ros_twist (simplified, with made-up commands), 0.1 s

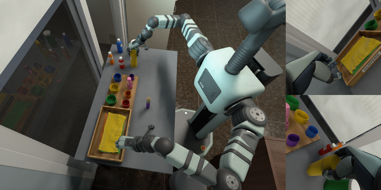R 378 -507 115, -1 1 -100, 95 -31 -1, 43, tips 13 11 104, 17 66 105, 3 67 105, -11 61 102. L 593 111 180, 12 -8 -99, -87 47 -14, 24, tips 12 -21 104, 17 -58 105, 3 -58 105, -10 -58 102. Base. Camera 576 306 971, -16 -47 -87, -95 30 1

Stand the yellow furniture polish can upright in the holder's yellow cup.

right_twist: {linear: {x: 0.005, y: -0.004, z: 0.048}, angular: {x: 0.00, y: 0.00, z: 0.00}}
right_gripper: {position: 0.028}
right_thumb: {thumb_x: 0.000, thumb_y: 0.000, thumb_z: 0.000}
right_index: {index_x: 0.000, index_y: 0.000, index_z: 0.000}
right_middle: {middle_x: 0.000, middle_y: 0.000, middle_z: 0.000}
right_ring: {ring_x: 0.000, ring_y: 0.000, ring_z: 0.000}
left_twist: {linear: {x: 0.000, y: 0.000, z: 0.000}, angular: {x: 0.00, y: 0.00, z: 0.00}}
left_gripper: {position: 0.025}
left_thumb: {thumb_x: 0.000, thumb_y: 0.000, thumb_z: 0.000}
left_index: {index_x: 0.000, index_y: 0.000, index_z: 0.000}
left_middle: {middle_x: 0.000, middle_y: 0.000, middle_z: 0.000}
left_ring: {ring_x: 0.000, ring_y: 0.000, ring_z: 0.000}
cmd_vel: {linear: {x: 0.000, y: 0.000}, angular: {z: 0.00}}
